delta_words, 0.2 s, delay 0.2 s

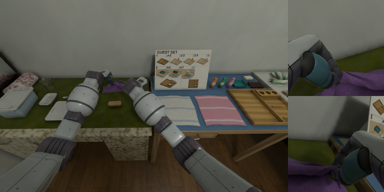R -26 619 685, -2 94 34, 59 -27 76, 0, tips 21 54 150, 28 72 154, 5 65 152. L -271 613 770, 19 94 29, 17 26 -95, 0, tips 22 -51 152, 26 -70 155, 6 -65 153. Base. Head 0 46. Camera 1394, 0 72 70, 100 0 0

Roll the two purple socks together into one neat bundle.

R left 12 down 18 near 37 tipnear 11 tipleft 4t504524489i501478491m501495498 L left 13 down 17 near 37 tipnear 11 tipleft 4t503471487i503525489m501508496 B500500500
